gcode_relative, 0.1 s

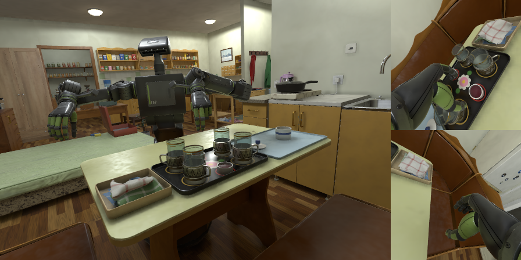R 530 -324 154, 14 0 -99, 99 8 14, 60, tips 15 10 125, 21 84 125, 4 85 126, -12 84 122, -28 87 109. L 509 186 149, 0 1 -100, -100 -9 0, 69, tips 15 -5 124, 24 -89 126, 6 -89 125, -10 -40 66, -22 -39 59. Base. Camera 1335 141 328, -97 4 -23, 5 100 -7

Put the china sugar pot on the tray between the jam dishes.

T1 G91 G1 X0.0 Y0.0 Z0.0 A0.0 B0.0 C0.0 S60.0
T2 G91 G1 X-6.4 Y15.8 Z1.1 A0.0 B0.1 C0.5 S70.5
